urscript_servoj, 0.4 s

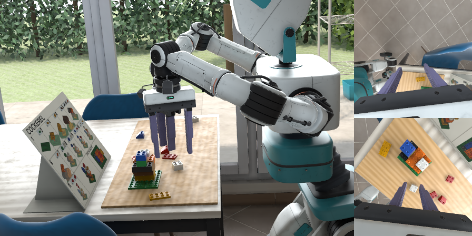R joints 119 20 -111 94 -63 79 35, 452 -65 108, 1 0 -100, 52 -85 0, 44. L joints 126 53 -100 99 -66 105 -34, 424 280 219, 0 0 -100, 99 16 0, 76. Torso joints 227. Base. Camera 387 1606 733, 1 -95 -30, -100 1 -7
servoj([2.0822, 0.3468, -1.9425, 1.6385, -1.1035, 1.3730, 0.6088]) # right
rq_move(168) # right
servoj([2.1996, 0.9307, -1.7502, 1.7263, -1.1452, 1.8348, -0.5899]) # left
rq_move(104) # left
set_torso([0.227])
set_base([0.000, 0.000, 0.0000])

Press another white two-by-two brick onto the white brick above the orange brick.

servoj([2.0698, 0.4289, -2.0428, 1.8197, -1.1744, 1.2443, 0.9636]) # right
servoj([2.2003, 0.9305, -1.7502, 1.7276, -1.1461, 1.8350, -0.5888]) # left
set_base([0.000, 0.000, 0.0004])
